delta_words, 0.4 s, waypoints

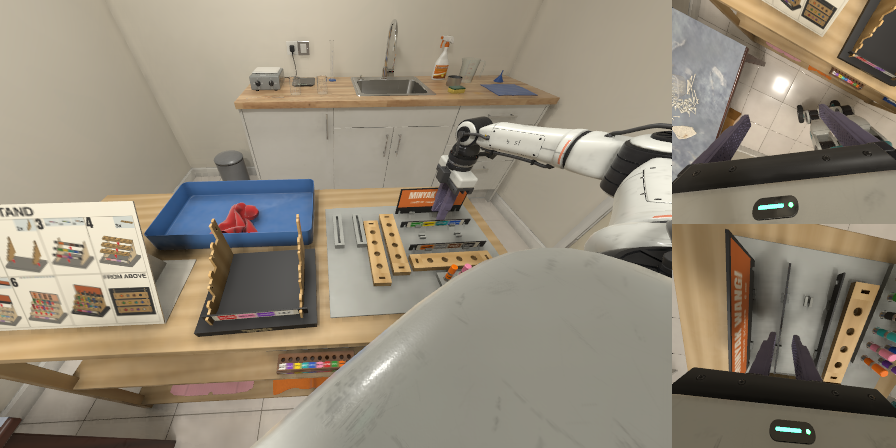R 331 483 538, 0 100 0, 6 0 -100, 30. L -450 238 -33, 0 100 0, 80 0 60, 128. Base. Head -37 45. Camera 562, 0 71 71, 100 0 0

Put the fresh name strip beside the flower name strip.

R right 10 down 20 away 9 ccw 1 L right 0 B500500500
